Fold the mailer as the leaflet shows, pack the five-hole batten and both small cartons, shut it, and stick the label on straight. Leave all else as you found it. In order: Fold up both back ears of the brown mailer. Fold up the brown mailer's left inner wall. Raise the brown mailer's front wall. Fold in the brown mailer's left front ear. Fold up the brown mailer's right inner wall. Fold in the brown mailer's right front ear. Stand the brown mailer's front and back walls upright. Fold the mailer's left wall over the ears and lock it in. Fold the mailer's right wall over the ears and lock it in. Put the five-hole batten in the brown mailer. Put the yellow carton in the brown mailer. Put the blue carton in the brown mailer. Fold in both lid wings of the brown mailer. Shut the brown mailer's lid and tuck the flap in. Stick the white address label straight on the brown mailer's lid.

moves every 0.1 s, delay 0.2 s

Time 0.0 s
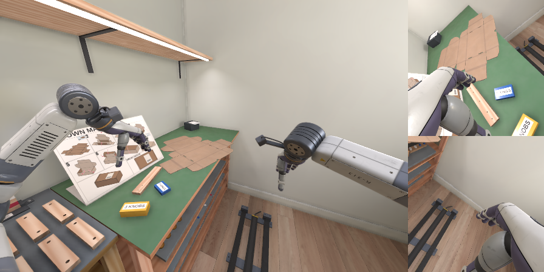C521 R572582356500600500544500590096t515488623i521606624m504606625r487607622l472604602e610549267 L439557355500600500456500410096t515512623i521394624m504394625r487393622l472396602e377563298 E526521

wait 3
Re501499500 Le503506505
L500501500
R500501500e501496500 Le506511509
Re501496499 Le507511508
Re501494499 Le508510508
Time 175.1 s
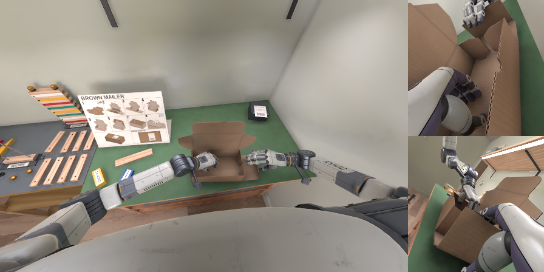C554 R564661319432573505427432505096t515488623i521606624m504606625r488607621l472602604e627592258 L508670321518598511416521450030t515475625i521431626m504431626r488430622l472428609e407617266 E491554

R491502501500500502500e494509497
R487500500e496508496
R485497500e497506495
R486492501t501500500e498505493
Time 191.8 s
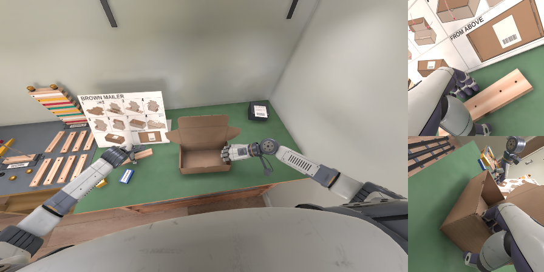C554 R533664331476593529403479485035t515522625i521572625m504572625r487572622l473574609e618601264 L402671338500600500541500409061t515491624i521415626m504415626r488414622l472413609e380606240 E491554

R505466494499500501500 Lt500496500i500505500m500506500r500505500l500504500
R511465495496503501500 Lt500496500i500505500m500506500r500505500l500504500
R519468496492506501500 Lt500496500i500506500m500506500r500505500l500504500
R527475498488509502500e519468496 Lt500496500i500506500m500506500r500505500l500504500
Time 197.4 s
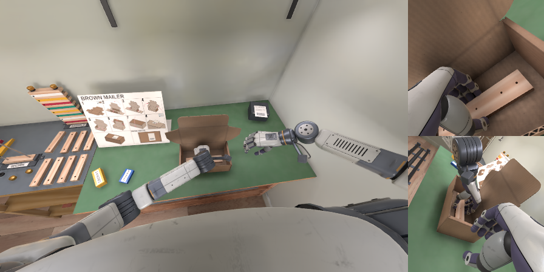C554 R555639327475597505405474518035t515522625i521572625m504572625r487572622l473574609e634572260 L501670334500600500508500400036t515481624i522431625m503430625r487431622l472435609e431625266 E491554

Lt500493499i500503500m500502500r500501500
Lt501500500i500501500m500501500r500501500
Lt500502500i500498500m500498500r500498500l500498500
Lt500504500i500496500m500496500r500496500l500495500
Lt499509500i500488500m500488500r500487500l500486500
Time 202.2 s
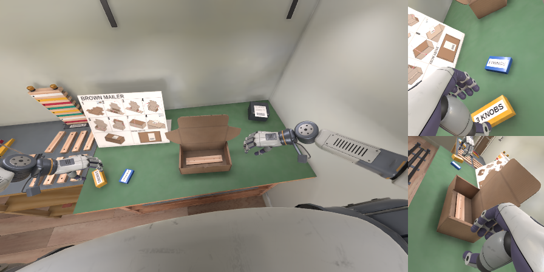C554 R555639327475597505405474518035t515522625i521572625m504572625r487572622l473574609e634572260 L367655308500600500421500439058t515489625i521417626m504417626r487417622l473415609e359567226 E491554

L499506500t500502500i500498500m500498500r500497500l500497500
L499513500
L499522500500501500500
L499527501
L499527500e504517510
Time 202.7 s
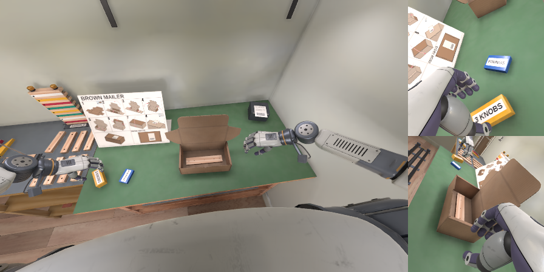C554 R555639327475597505405474518035t515522625i521572625m504572625r487572622l473574609e634572261 L367657308500600500421500439060t515491625i521415626m504416626r487415622l473412609e359569227 E491554

L500524500
L500517500
L501512500
L500506500
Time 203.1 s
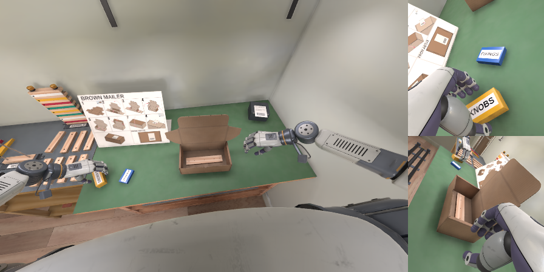C554 R555639327475597504405474518035t515522625i521572625m504572625r487572622l473574609e634572260 L367668308500600500420500440061t515491625i521415626m504415626r487414622l473412609e362576230 E491554

hold
hold
hold
Lt500495500i500504500m500505500r500505500l500504500
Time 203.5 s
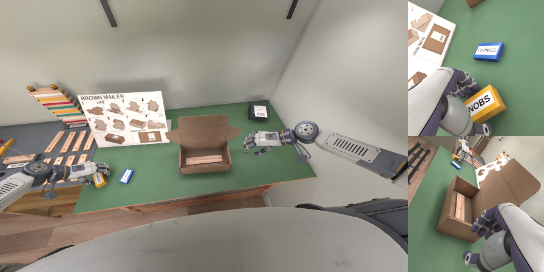C554 R555639327475597504405474518035t515522625i521572625m504572625r487572622l473574609e634572260 L367670308500600500420500440061t515491625i521415626m504415626r487414622l473412609e362578230 E491554

hold
Li500504500m500505500r500505500l500503500
Lt500496500i500504500m500505500r500505500l500503500
Lt500496500i500505500m500506500r500505500l500503500
Lt500496500i500505500m500506500r500505500l500503500
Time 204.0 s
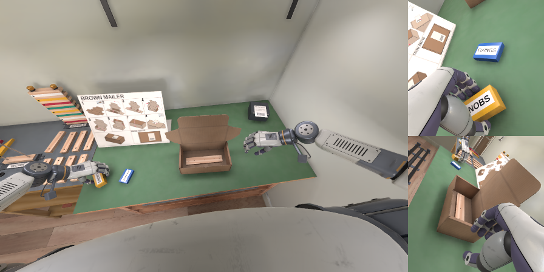C554 R555639327475597504405474518035t515522625i521572625m504572625r487572622l473574609e634572260 L367670308500600500420500440052t515486625i521419626m504420626r487420622l473416610e362578230 E491554

Lt500496500i500506500m500506500r500506500l500503500
Lt500496500i500506500m500506500r500506500l500503500
Lt500496500i500506500m500506500r500506500l500503500
Lt500501500i500506500m500501500r500506500l500503500
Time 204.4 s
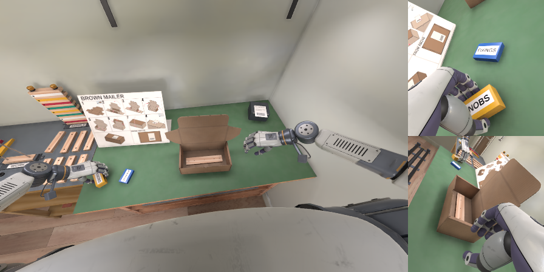C554 R555639327475597505405474518035t515522625i521572625m504572625r487572622l473574609e634572260 L367670308500600500420500440040t515482625i521426626m504428626r487427622l473420610e362577230 E491554

Lt500497499i500502499m500502499r500506500l500507500
Lt500492499i500503499m500502499r500502499l500511500
Lt500489498m500503499r500502499
hold
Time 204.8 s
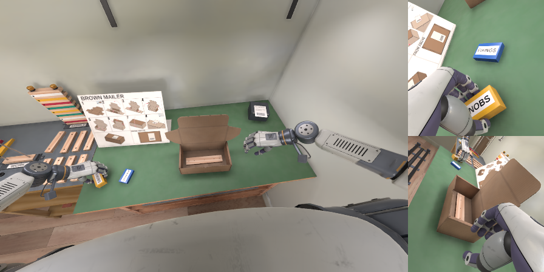C554 R555639327475597504405474518035t515522625i521572625m504572625r487572622l473574609e634572260 L367670308500600500420500440038t515483625i521430625m504430626r487432622l473427610e362577230 E491554

Lt500491499r500501500
Li500504499
Lt499492499
hold
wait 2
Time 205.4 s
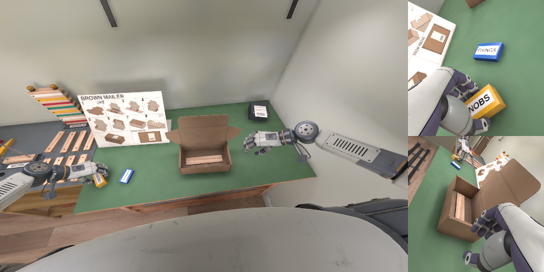C554 R555639327475597504405474518035t515522625i521572625m504572625r487572622l473574609e634572260 L367670308500600500420500440037t516482624i521430625m504431625r487431622l473433610e362578230 E491554

L500496500
L500491500
L499481500
L500472500
L503462501
L509458502500497500500
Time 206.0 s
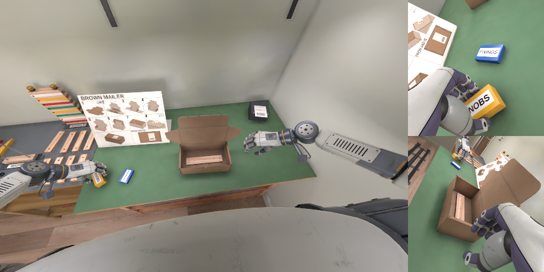C554 R555639327475597504405474518035t515522625i521572625m504572625r487572622l473574609e634572260 L367667308500600500420500440037t516482624i521430625m504431625r487431622l473433610e361575229 E491554

L523463505500492500500
L538474508500487500500
L550486510499483499500t498492499i500503500r501502499
L553491512500481499500
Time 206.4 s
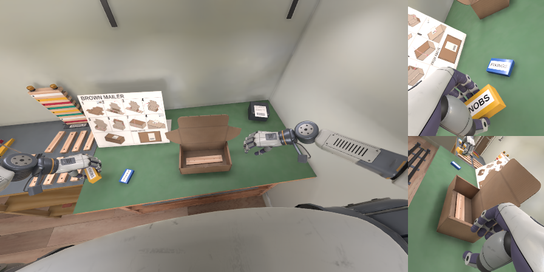C554 R555639327475597504405474518035t515522625i521572625m504572625r487572622l473574609e634572261 L372651309499600500424500435037t516482624i521430625m504431625r487431622l473433610e359563225 E491554

L554494512500481499500
L551494511500482500500r500501500
L549495510500483499500
L550495511500482499500
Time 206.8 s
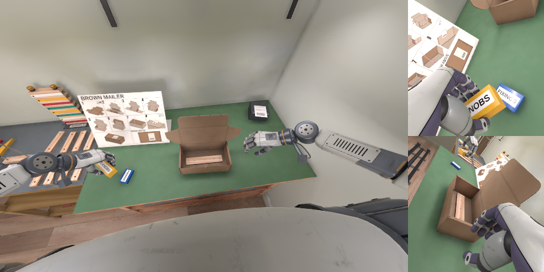C554 R555639327475597504405474518035t515522625i521572625m504572625r487572622l473574609e634572260 L390648313500600500440499420037t515482625i521430626m504431625r488432622l473433610e358562225 E491554

L553495511500481500500
L556494513500480500500
L561493514501478500500
L563493515501476500500
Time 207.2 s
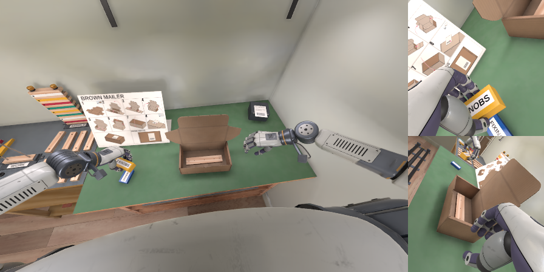C554 R555639327475597504405474518035t515522625i521572625m504572625r487572622l473574609e634572261 L410646316500600499460499408037t515482625i521430626m504431625r487431622l473433610e360570229 E491554

L565493515501476500500
L566494515500478500500
L567496514500483500500
L566498512500488501500
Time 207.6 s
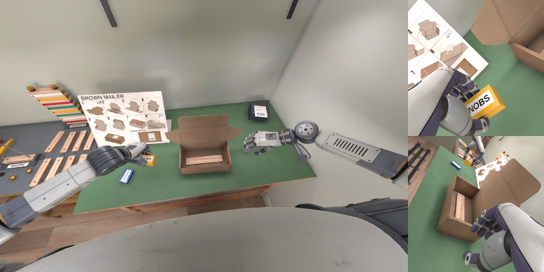C554 R555639327475597505405474518035t515522625i521572625m504572625r487572622l473574609e634572261 L434643322500600500489500401037t515482625i521430626m504431625r487431622l473433610e371594240 E491554

L566501511
L568502510e559525539
L568503510e558518536
L567503510500500500500e558513532
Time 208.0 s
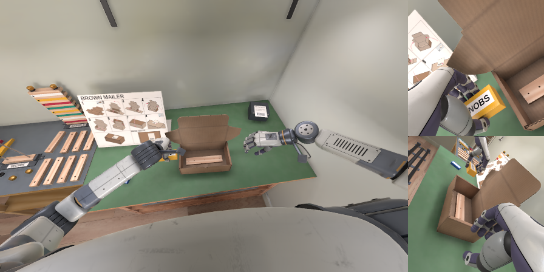C554 R555639327475597504405474518035t515522625i521572625m504572625r487572622l473574609e634572260 L460642327500600500508500400037t515482625i521430626m504431625r487431622l473433610e394614257 E491554

L566503510e559510528
L566503510e559506525
L565502510e558502522
L558502509e552498517
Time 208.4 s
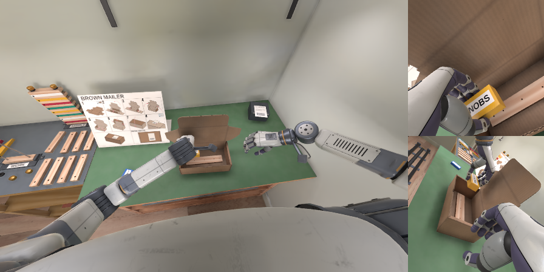C554 R555639327475597504405474518035t515522625i521572625m504572625r487572622l473574609e634572260 L487644331500600500508500400037t515482625i521430626m504431625r487431622l473433610e417620270 E491554

L544501506e539497512
L527501503
L512500502
hold
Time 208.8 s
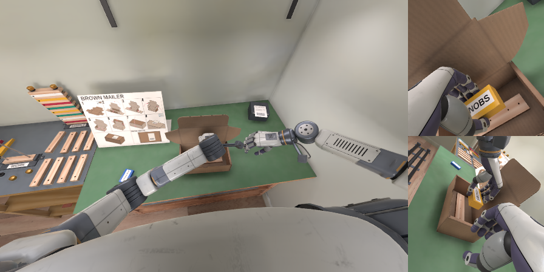C554 R555639327475597504405474518035t515522625i521572625m504572625r487572622l473574609e634572260 L509645334499600500508500400037t515482625i521430626m504431625r487431622l473433610e437619277 E491554

L499500500
hold
hold
hold
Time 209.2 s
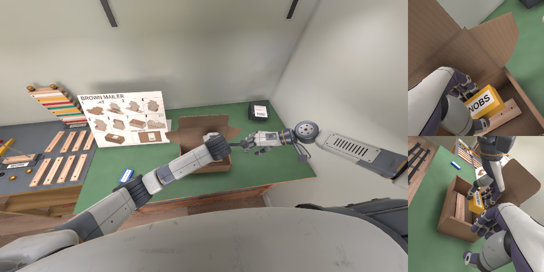C554 R555639327475597504405474518035t515522625i521572625m504572625r487572622l473574609e634572260 L512645335500600500508500400037t515482625i521430626m504431625r487431622l473433610e440619278 E491554

L500504500
L500510500
L500520500
L500528500
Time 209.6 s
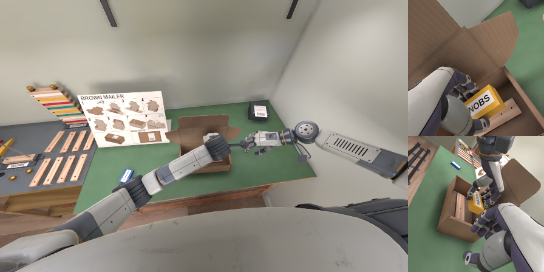C554 R555639327475597504405474518035t515522625i521572625m504572625r487572622l473574609e634572260 L512646335500600500508500400037t515482625i521430626m504431625r487431622l473433610e440619277 E491554

L500533500
L500533500
L500528500
L500522499
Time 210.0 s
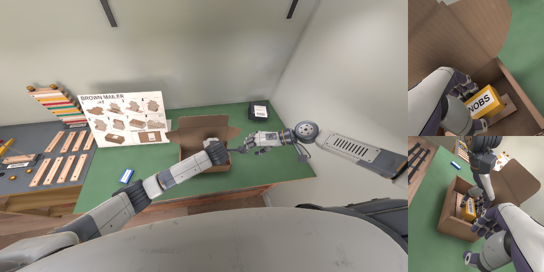C554 R555639327475597504405474518035t515522625i521572625m504572625r487572622l473574609e634572260 L512657335500600500507500400037t515482625i521430626m504431625r487431622l473433610e440621274 E491554

L500514500e499500499
L500508500
L500503500
hold
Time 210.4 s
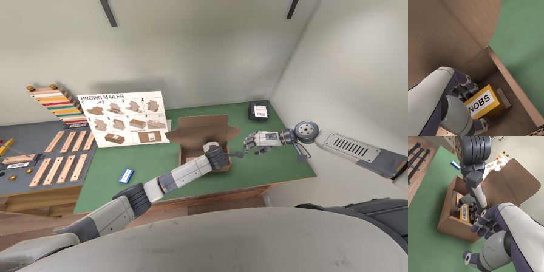C554 R555639327475597505405474518035t515522625i521572625m504572625r487572622l473574609e634572260 L512665335500600500507500400037t515482625i521430626m504431625r487431622l473433610e440623272 E491554

hold
L500500500
hold
Lt499496500i500502500m500501500r500501500
Lt501500500i500501500m500501500r500501500
Lt500502500i500498500m500498500r500498500l500498500
Lt500504500i500495500m500495500r500495500l500495500
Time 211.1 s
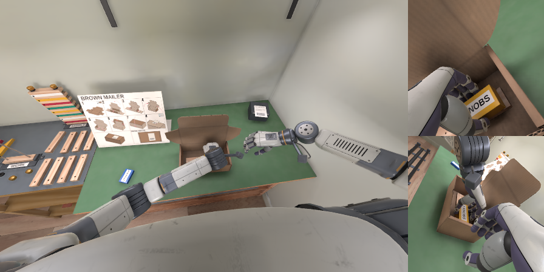C554 R555639327475597504405474518035t515522625i521572625m504572625r487572622l473574609e634572260 L512665335500600500508500400038t515483625i521430626m504430626r487431622l473433610e439623272 E491554

Lt499509500i500487500m500487500r500487500l500485500
Lt500507500r500487500l500486500
Lt500503499i500493499l500490499
Lt500499499r500497499l500494499
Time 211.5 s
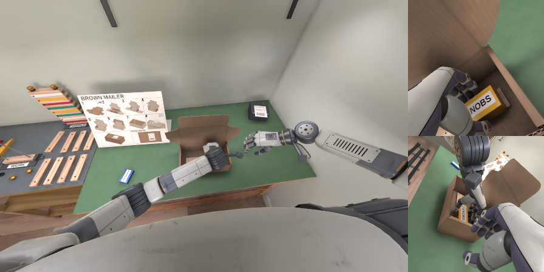C554 R555639327475597505405474518035t515522625i521572625m504572625r487572622l473574609e634572260 L512665335500600500508500400053t515489625i521421626m504421626r487422622l473423610e439623272 E491554

hold
L500499500t500499500l500498500
L500493500
L500483499
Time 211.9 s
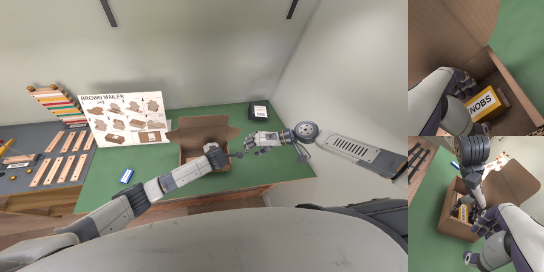C554 R555639327475597504405474518035t515522625i521572625m504572625r487572622l473574609e634572260 L512665335500600500508500400058t515490624i521417625m504417626r487417621l473414609e439623272 E491554

L499472498
L497462498
L487461497
L471468495e475496503
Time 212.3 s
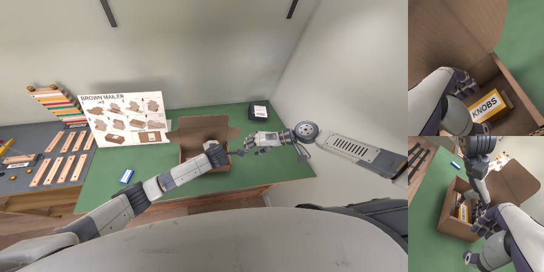C554 R555639327475597504405474518035t515522625i521572625m504572625r487572622l473574609e634572260 L512658334500600500508500400058t515489624i521417625m504417626r487417621l473414609e439622273 E491554

L453480493e458497496
L440489492e447497488
L433493491e441496480
L431494491e439492475
